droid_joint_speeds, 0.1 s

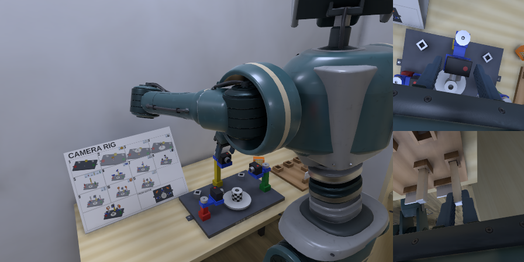R joints 83 64 -121 87 -79 83 19, 309 -424 113, -54 -1 -84, 0 -100 0, 13. L joints 86 24 -109 126 50 -82 107, 376 52 206, 42 -1 -91, -3 -100 0, 56. Torso joints 477. Base. Camera -294 522 662, 81 -43 -40, -49 -87 -6

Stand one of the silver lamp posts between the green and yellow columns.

[0.16, -0.11, 0.14, 0.09, 0.17, 0.21, 0.34, 1.00, 0.17, 0.44, 0.07, 0.28, 0.22, 0.02, -0.25, 0.49, -0.002, 0.000, 0.000, 0.00]
